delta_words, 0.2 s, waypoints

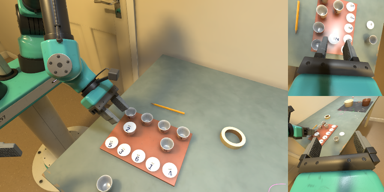R -269 307 107, 99 13 9, 9 1 -100, 94. L -88 394 323, 66 67 -33, -45 0 -89, 45. Camera 494, -2 71 71, 100 2 0

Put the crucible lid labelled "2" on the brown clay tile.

R right 0 L right 25 down 15 near 10 close 29
